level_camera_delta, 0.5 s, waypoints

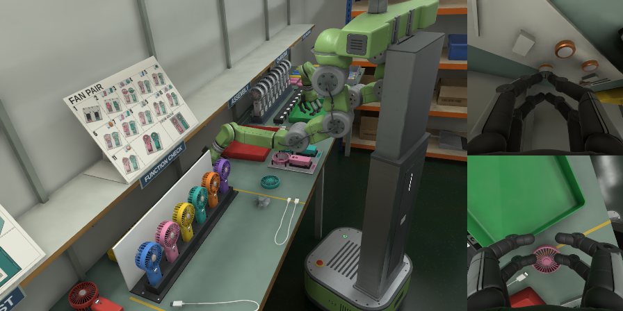R 344 833 1767, 9 99 6, 60 0 -80, 28, tips 18 -22 130, 18 22 130, -18 22 131, -18 -21 130. L -258 867 1320, -68 73 -5, 8 0 -100, 7, tips 18 11 146, 18 -12 147, -18 -7 147, -18 7 147. Base. Camera 913, -5 51 86, 99 10 0

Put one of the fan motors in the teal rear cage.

R501500500500500500499t500500500i500500500m500500500r500500500 L502486502500500500493t500486494i500521490m500517491r500484491 B500500500
